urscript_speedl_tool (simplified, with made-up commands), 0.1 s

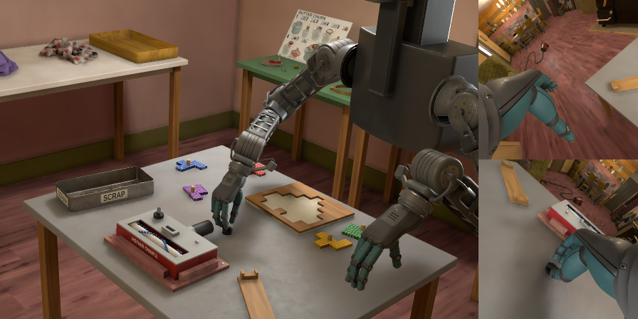R 24 910 1674, 1 100 0, -61 0 -79, 19, tips 15 30 124, 24 64 126, 6 64 125, -10 40 66. L 303 684 1096, 0 100 0, 84 0 54, 96, tips 15 12 123, 21 -106 124, 4 -106 125, -13 -107 122. Base. Camera 947, 2 39 92, 100 -6 0

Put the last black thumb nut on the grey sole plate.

right: speedl(in_tool([0.002, 0.000, 0.046, 0.00, -0.03, -0.01]), a=5)
right: rq_move(203)
right: set_thumb([0.000, 0.000, 0.000])
right: set_index([0.000, 0.000, 0.000])
right: set_middle([0.000, 0.000, 0.000])
right: set_ring([0.000, 0.000, 0.000])
left: speedl(in_tool([0.000, 0.000, 0.000, 0.00, 0.00, 0.00]), a=5)
left: rq_move(0)
left: set_thumb([0.000, 0.000, 0.000])
left: set_index([0.000, 0.000, 0.000])
left: set_middle([0.000, 0.000, 0.000])
left: set_ring([0.000, 0.000, 0.000])
set_base([0.000, 0.000, 0.00])
